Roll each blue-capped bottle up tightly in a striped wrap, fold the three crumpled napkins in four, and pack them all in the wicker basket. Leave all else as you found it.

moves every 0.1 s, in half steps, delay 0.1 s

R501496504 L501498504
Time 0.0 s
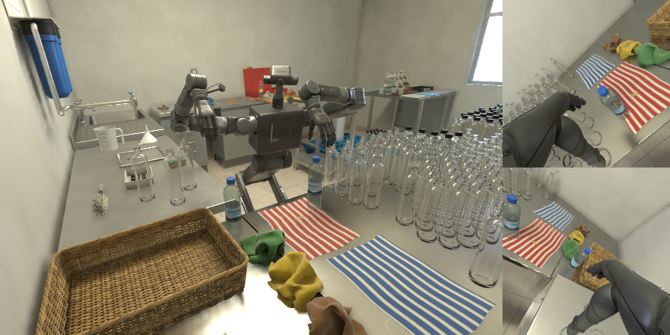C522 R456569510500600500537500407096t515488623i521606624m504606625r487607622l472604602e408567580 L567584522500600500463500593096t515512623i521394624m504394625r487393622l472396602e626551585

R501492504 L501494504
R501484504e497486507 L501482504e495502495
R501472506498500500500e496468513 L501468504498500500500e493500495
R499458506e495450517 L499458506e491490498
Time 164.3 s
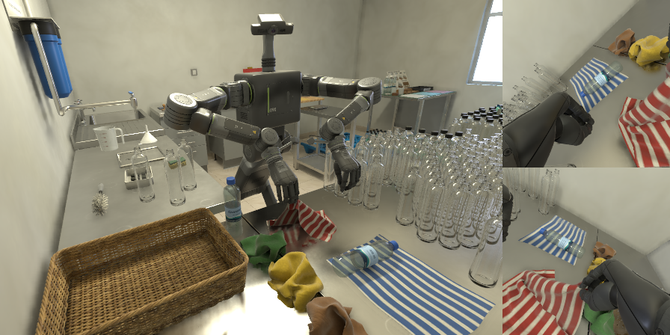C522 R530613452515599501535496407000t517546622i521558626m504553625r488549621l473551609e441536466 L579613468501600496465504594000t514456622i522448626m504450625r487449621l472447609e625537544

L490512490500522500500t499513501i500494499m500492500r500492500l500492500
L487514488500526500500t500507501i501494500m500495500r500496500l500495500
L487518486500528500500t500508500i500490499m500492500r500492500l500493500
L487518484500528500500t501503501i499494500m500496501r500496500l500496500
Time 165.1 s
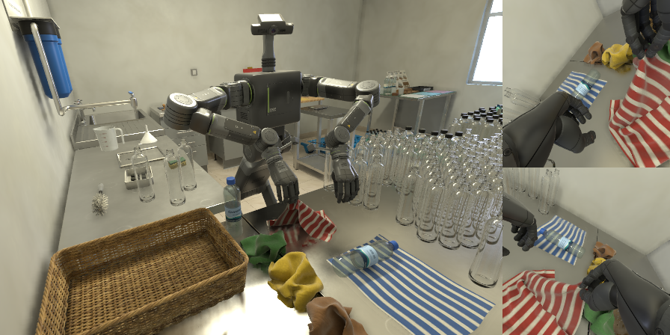C522 R530613452515599501535496407000t517546622i521558626m504553625r488549621l473551609e441536466 L574620462500600497499503600022t514472624i521434626m504435625r487435621l472433609e623540543

L482522479500526500500t501506501i500495500m500494500r500494500l500494500
L480524480500524500500t501502501i500498500m500497500r500497500l500497500
L479522478500522500500t500507500i500493500m500492500r500492500l500492500e474522481
L479522478500522500500t500501500i500499500m500498500r500498500l500498500e477530488
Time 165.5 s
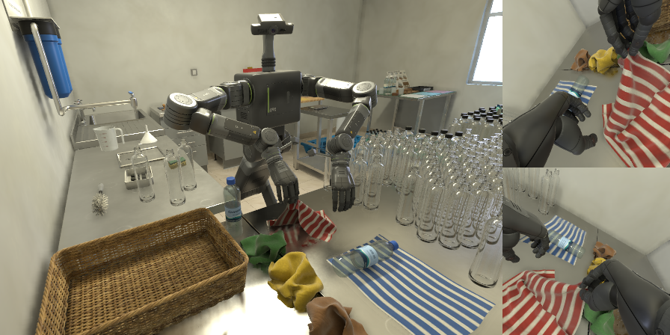C522 R530613452515599501535496407000t517546622i521558626m504553625r488549621l473551609e441536466 L570625457499600498517502599034t515477625i521429626m504429625r487428621l472427610e618541539

L477522478498522500500t500506500i500495500m500494500r500495500l500495500
L479522478498520500500t500502500i500499500m500499500r500499500l500499500
L482526481498518500500t500507500i500493500m500494500r500493500l500493500
L487528484500514500500t500501500i500499500m500499500r500499500l500499500
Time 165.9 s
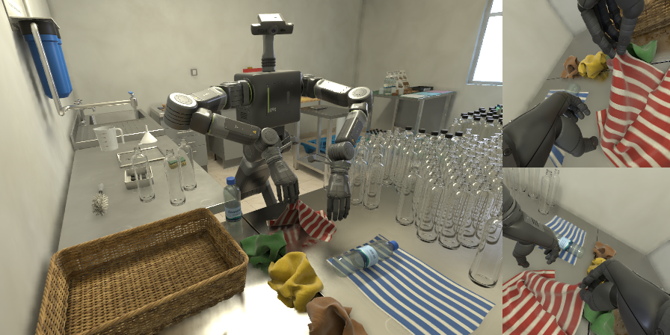C522 R530613452515599501535495407000t517546622i521558626m504553625r488549621l473551609e441536466 L566630452499600498531503595043t515482625i521424626m504424626r487424622l472422610e613546536

L492534491t500506500i500494500m500494500r500494500l500494499
L495536497t500506500i500494500m500494500r500494500l501495500
L500540502498500500500l501496500e489548506
L501538504l500498500e492554512
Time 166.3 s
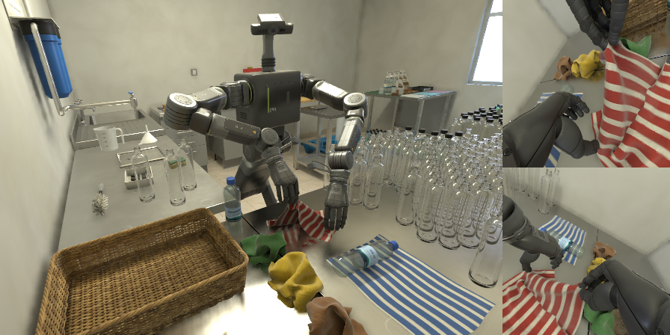C522 R530613452515599501535496407000t517546622i521558626m504553625r488549621l473551609e441536466 L564637450499600498536502593057t515489625i521417626m504417626r487416622l473414609e608552534

L501534504e492548510
L500526502e489532506
Le492518502
L500502502
